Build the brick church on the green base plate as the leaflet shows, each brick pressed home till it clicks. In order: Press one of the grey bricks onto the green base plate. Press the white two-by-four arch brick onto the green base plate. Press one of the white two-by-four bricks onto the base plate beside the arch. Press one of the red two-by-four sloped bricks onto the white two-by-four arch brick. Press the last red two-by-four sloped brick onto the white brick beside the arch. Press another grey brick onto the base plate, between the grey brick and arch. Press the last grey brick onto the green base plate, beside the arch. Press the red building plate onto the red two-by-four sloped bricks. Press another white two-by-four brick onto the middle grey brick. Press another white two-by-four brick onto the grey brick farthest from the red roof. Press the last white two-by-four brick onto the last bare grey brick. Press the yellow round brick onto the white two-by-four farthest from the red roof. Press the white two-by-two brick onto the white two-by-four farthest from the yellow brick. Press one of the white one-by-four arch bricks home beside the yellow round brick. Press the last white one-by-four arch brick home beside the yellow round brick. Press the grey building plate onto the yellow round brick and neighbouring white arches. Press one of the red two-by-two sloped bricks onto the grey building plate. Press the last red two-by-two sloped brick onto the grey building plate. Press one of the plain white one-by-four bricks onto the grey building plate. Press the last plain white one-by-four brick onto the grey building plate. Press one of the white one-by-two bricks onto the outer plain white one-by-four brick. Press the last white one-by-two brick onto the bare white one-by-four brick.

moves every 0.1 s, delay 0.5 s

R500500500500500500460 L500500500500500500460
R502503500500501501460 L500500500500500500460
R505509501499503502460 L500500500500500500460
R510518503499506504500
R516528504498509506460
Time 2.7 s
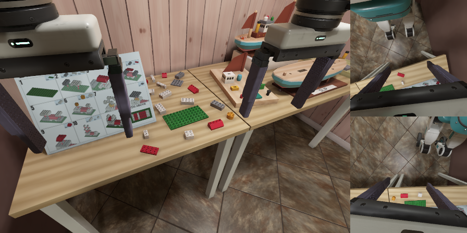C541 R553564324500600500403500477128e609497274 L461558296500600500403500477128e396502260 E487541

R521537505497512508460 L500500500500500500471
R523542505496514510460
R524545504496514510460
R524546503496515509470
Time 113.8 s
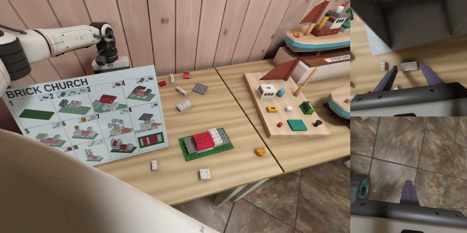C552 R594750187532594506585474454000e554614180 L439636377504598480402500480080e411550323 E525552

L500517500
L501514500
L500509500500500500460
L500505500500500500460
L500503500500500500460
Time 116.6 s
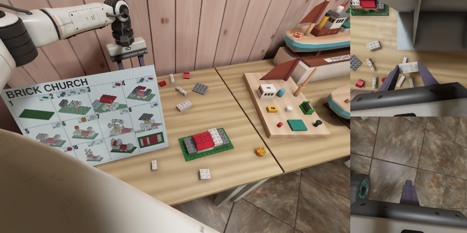C552 R594750187532594506585474454000e554614180 L464618381509599487413501451062e419542326 E525552

L547488486500482497500
L546490482500483497500
L544493479500483497500e512493501
L542498476499482497500
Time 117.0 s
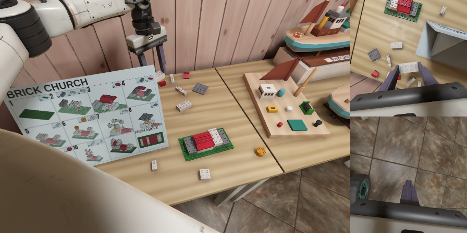C552 R594750187532594506585474454000e554614180 L485609381513599493430505429062e427539328 E525552

L539504473499482498500
L536508471499482498500
L533513469498482498500
L531517468498482499500
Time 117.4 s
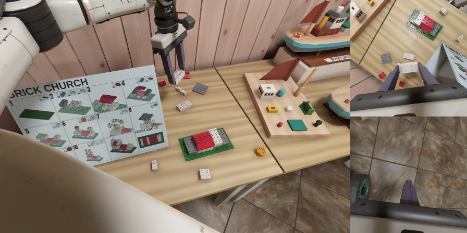C552 R594750187532594506585474454000e554614180 L505604373518598498451507413062e433536329 E525552

L529521466498482499500
L527524465497482499500
L525526464497482499500
L524526464498483499500
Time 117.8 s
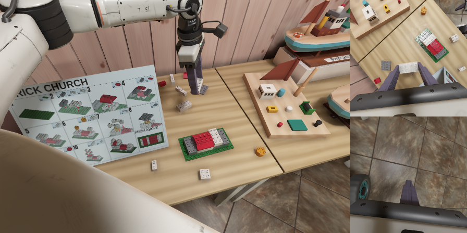C552 R594750187532594506585474454000e554614180 L522608360521598502477507403062e439536330 E525552

L522524468498484499500
L519520473498486499500e521506497
L513515480498490500500
L508508488499494500500
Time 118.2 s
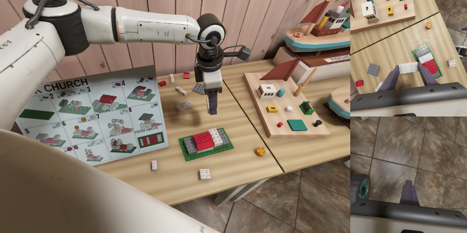C552 R594750187532594506585474454000e554614180 L534618344521598504505503400062e447540329 E525552

L503504495
L501501499
hold
hold
